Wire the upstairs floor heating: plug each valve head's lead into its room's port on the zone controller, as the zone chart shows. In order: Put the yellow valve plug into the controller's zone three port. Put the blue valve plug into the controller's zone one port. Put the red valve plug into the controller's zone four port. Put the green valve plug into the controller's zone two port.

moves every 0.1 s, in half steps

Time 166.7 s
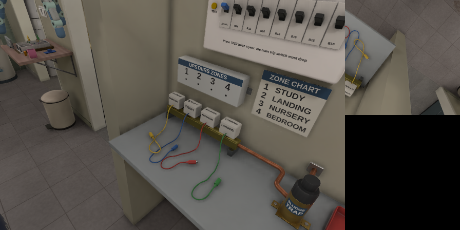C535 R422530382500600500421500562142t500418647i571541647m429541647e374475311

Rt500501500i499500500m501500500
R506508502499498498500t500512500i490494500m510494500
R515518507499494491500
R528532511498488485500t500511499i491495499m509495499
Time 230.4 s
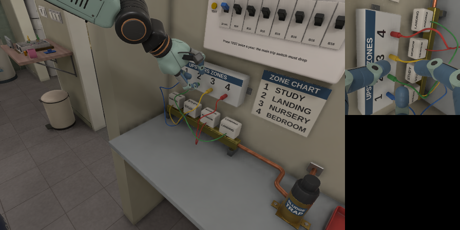C535 R517564391561568541430570487033t500475647i521512647m479512646e408486331

hold
hold
hold
hold
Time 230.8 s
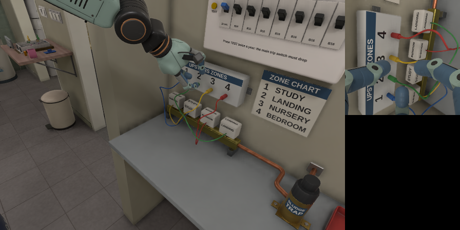C535 R517564391561568541430570488033t500475647i521512647m479512646e407486331

hold
hold
hold
hold
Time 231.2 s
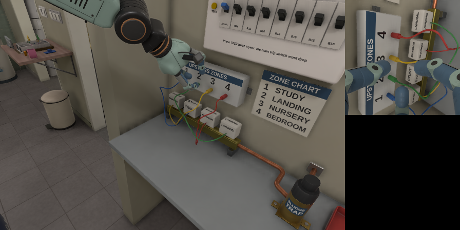C535 R517564391561568541430570488033t500475647i521512647m479512646e407486331

done
